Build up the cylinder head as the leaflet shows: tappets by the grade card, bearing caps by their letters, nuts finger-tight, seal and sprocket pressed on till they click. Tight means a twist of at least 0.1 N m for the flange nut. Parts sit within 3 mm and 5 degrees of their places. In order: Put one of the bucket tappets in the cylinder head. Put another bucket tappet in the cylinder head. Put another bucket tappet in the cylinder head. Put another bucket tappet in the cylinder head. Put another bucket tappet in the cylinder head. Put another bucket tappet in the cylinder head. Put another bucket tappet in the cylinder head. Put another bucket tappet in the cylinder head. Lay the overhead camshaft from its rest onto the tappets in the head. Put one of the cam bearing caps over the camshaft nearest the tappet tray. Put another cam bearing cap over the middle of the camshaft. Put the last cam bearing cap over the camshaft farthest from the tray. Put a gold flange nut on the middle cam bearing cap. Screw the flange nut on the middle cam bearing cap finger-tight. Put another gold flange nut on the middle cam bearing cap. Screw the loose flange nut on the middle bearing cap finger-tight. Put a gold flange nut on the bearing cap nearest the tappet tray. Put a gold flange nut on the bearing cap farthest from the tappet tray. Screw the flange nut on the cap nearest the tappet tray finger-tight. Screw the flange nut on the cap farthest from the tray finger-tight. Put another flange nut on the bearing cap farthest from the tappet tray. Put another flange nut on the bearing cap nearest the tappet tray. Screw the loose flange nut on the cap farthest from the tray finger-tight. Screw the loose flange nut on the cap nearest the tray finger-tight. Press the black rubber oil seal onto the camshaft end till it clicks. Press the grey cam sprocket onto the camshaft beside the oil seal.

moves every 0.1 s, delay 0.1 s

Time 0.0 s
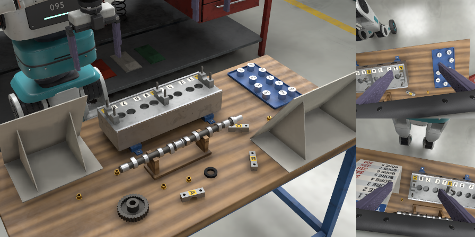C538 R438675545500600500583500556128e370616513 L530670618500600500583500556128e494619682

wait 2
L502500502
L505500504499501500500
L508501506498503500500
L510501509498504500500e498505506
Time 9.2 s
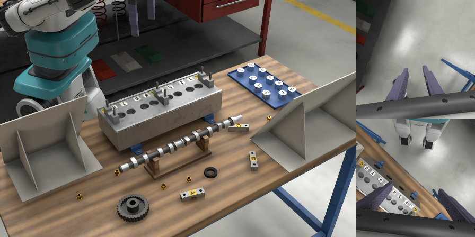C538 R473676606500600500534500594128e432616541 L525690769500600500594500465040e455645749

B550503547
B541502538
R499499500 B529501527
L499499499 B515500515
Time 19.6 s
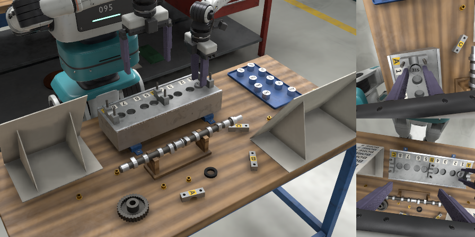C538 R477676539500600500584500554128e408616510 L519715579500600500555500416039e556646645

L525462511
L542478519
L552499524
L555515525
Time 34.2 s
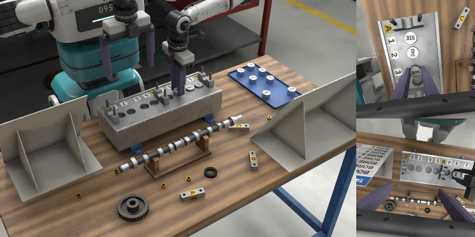C538 R464676531500600500584500554128e395618504 L500719567500600500555500416029e554647619

L500503500500500500511
L500501500
hold
hold
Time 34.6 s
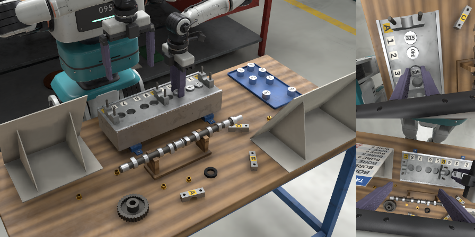C538 R464676531500600500584500554128e395618504 L500721567500600500555500416029e554648619

hold
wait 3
L500491500
L502480500
L509465503
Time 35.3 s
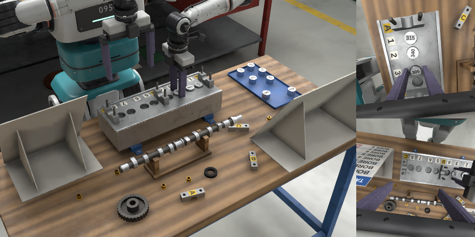C538 R464676531500600500584500554128e395618504 L500719567500600500555500416040e554647619

L520456508
L537463515
L552477522e504498556
L560490525e501505560
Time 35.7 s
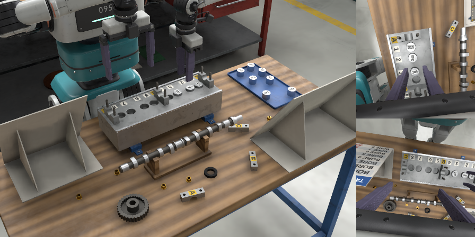C538 R464676531500600500584500554128e395618504 L509703570500600500555500416040e555642629

L562498526e496509553
L561505528
L559511530
L555519534
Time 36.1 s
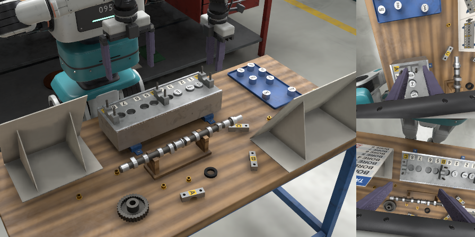C538 R464676531500600500584500554128e395618504 L535701582499600500555500416040e554646654

L550527538
L543534540
L538539541
L535541541
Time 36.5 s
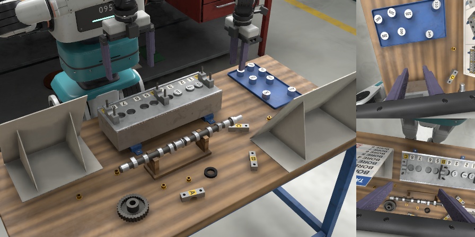C538 R464676531500600500584500554128e395618504 L556712597499600500555500416040e548651672

L533540540
L529535535
L524529529
L516520520
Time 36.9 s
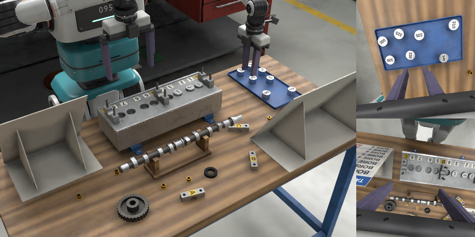C538 R464676532500600500584500554128e395618504 L570729614499600500555501416040e541652683

L510512512
L505505505
hold
hold
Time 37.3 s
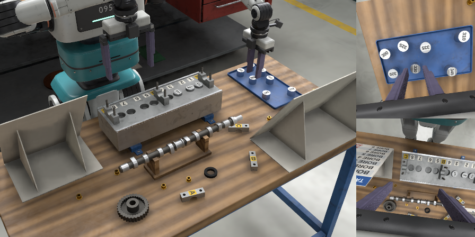C538 R464676531500600500584500554128e395618504 L575735620500600500555500416040e540652684

hold
L500506500
L500512500
L500513500
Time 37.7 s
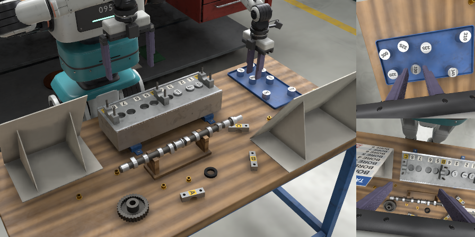C538 R464676531500600500584500554128e395618504 L575737620500600500555500416040e540652684

L500510500500500500460
L500506500
L500502500
hold
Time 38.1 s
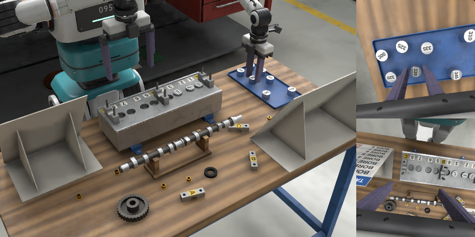C538 R464676531500600500584500554128e395618504 L575741620500600500555500416040e540652683

hold
hold
R499500499500501500500 L500498500
R496500497500504500500 L499492499
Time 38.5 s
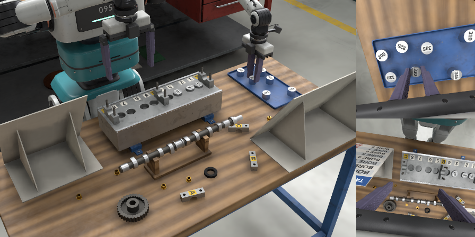C538 R464676531500600500584500554128e395618504 L575741620500600500555500416029e541652683

R492500495500509500500 L497484496
R484500490500518500500 L489474486
R478500486500525500500e474494498 L480466475500500500500
R478500486500526500500 L473461467
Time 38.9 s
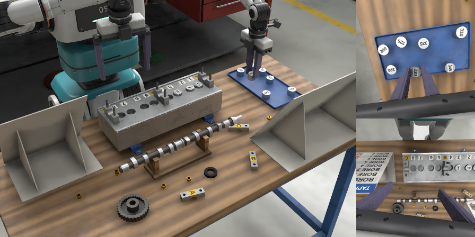C538 R459676528500600500593500536128e390618503 L572732616500600500555500416029e540652684

R481499488500523500500 L470460464
R487500492500516501500 L469461463
R492500495500509501500 L469461462
R496500497500504500500 L468462462
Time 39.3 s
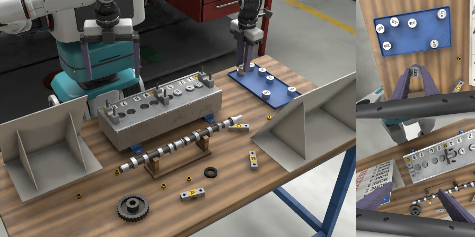C538 R452676524500600500600500507128e381617502 L559715601501600500555500416029e545651676

Re498500500 L466464462e517488462
R500500500 L461469464
L456474466
L449483469
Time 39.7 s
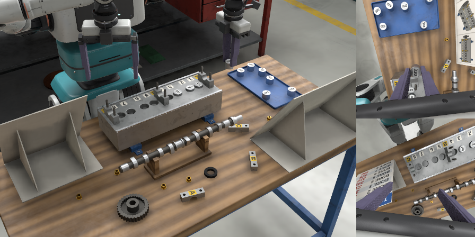C538 R451675523500600500600500504128e380617502 L543700584501600500555500416029e553647660

L446489472
L443495475e503485455
L441499476e499484450
L441501477e495486446
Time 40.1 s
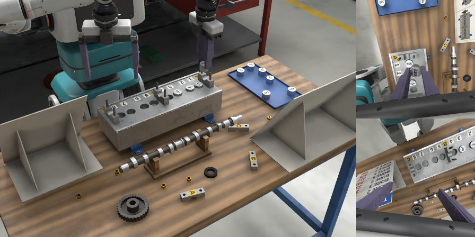C538 R451675523500600500600500505128e380616502 L519696573501600501555500416029e556641640

L443504477e491489445
L449517480e489496450
L458532484
L475539490
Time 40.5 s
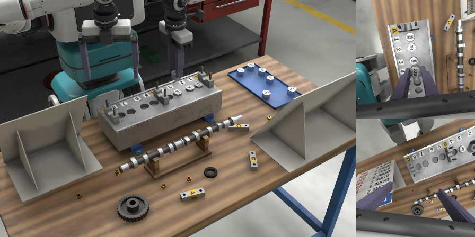C538 R451676523500600500600500505128e380616502 L496701564501600501555500416029e552636616

L490537495
L498528499
L500517500
L500508500
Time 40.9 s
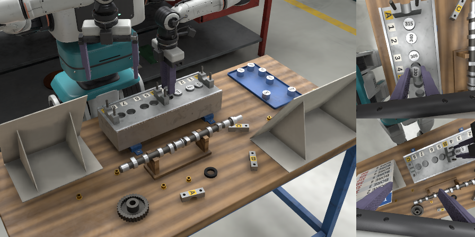C538 R451675523500600500600500505128e380616502 L492714562500600500555500416029e551643608

hold
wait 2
L501500499
L501502499
L501504500
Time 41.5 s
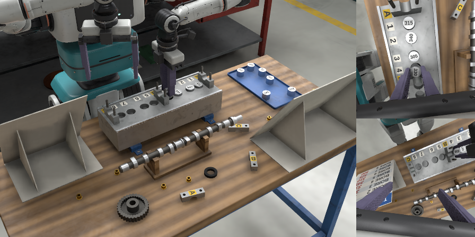C538 R451675523500600500600500505128e380617502 L492716562500600500555500416029e551644608

L501504500
L500504500
L500505500
L500506500
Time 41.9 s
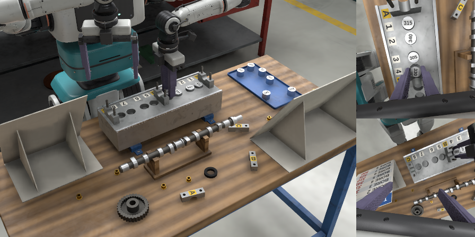C538 R451675523500600500600500505128e380617502 L492717562500600500555500416029e551645608

L500505500
L500505500
L500505500
L500503500500500500511
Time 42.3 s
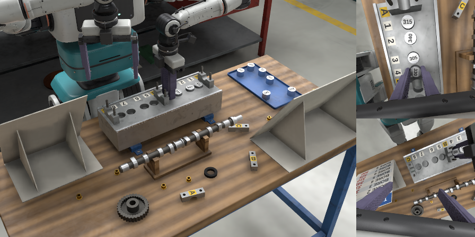C538 R451675523500600500600500505128e380617502 L492720562500600500555500416029e551646608

hold
L500500500
hold
hold
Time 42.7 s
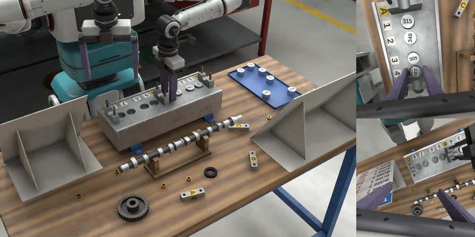C538 R451675523500600500600500505128e380617502 L492721562500600500555500416040e551647608

hold
L500492499
L503484498
L516478491
L531477484e503488513
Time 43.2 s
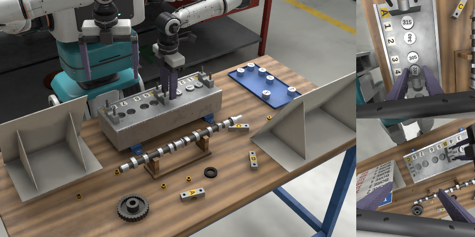C538 R451675523500600500600500505128e380617502 L492717561500600500555500416040e551645608

L545484477e504492515
L553495473
L556500471
L556501471
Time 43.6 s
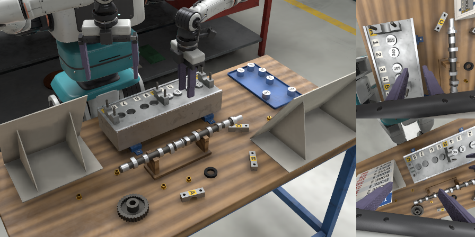C538 R451676523500600500600500505128e380617502 L510711552499600500555501416040e553643614

L557501473
L558503477e499501496
L559507491e502503506
L558512507e505505517
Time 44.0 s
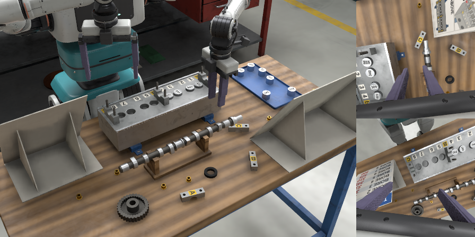C538 R451675523500600500600500505128e380616502 L535711541499600501555501416040e553644614

L551517526
L543519540
L536520547
L533520549
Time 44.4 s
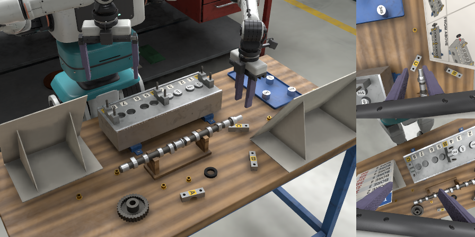C538 R451676523500600500600500505128e380617502 L557718550499600500554501416040e556648625

L532520550
L532520550e498505543
L532520550e496503540
L530519548e494503535
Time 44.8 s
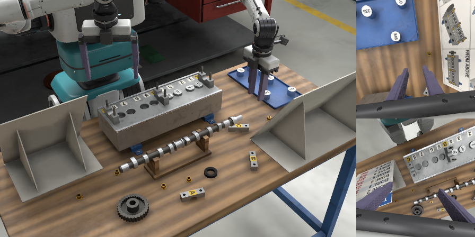C538 R451675523500600500600500505128e380616502 L571726572500600500555500416040e556651645

L526516541
L521513533
L515509523
L509505514
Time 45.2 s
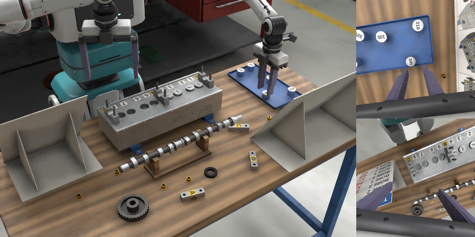C538 R451675523500600500600500505128e380617502 L583734590500600500554500416040e553653658

L504502506
hold
hold
L500506500
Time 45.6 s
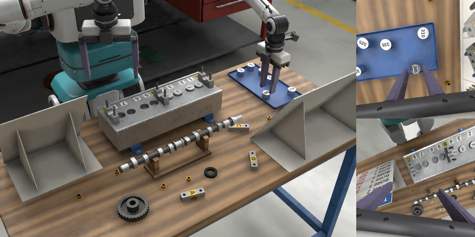C538 R451675523500600500600500505128e380617502 L585735594500600500555500416040e553653660

L499512500
L499514500
L500511500500500500460
L500506500
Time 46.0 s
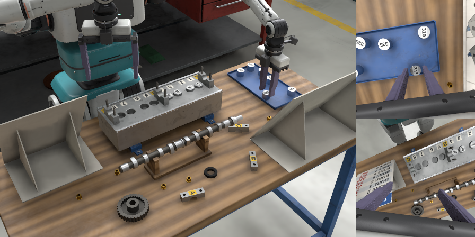C538 R451675523500600500600500505128e380617502 L585739594500600500555500416040e553654660

hold
hold
R499500499 L500499500
R493500496 L500492499
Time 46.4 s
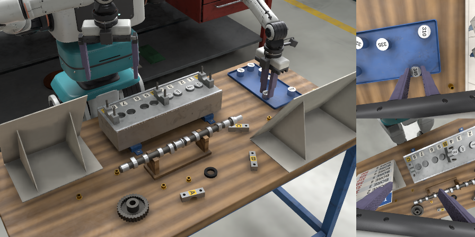C538 R451675523500600500600500505128e380617502 L585741594500600500555500416030e553654659

R486500491 L497484497
R478500486 L486474489
R473500483 L475467480
R477500485 L467464472
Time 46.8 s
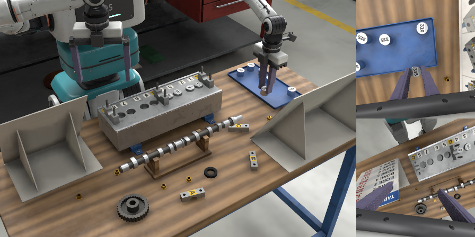C538 R444675519500600500600500505128e373618501 L581732591500600500555500416030e553653660

R485500491 L463464470e504491483
R494500496 L462463469e505489479
L461463468e505489475
L460464468e504487473
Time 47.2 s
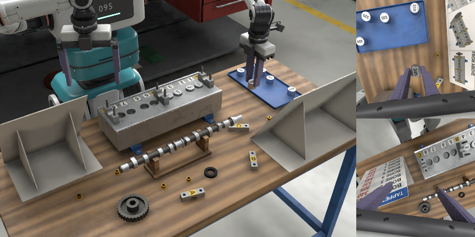C538 R439675515500600500600500505128e366620501 L565716578500600500555500416030e554649653

Re500498502 L460464469e503487469
L457467472e502488468
L452472475e500485468
L447479479
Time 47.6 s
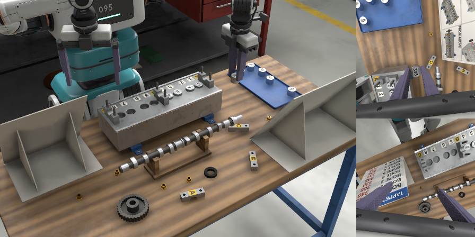C538 R439675515500600500600500505128e366620501 L547701565500600500555500416030e556644640

L443485483
L440493488
L439497491
L439500493e491490465
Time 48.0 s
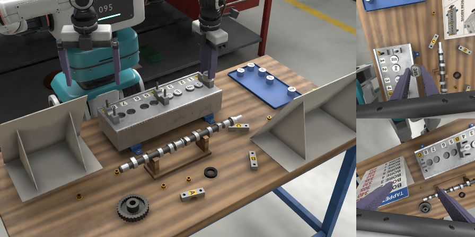C538 R439676515500600500600500505128e366620501 L521696558501600500555500416030e555639626

L438500493e488488462
L438501493e485490459
L439505494e481492457
L447518495
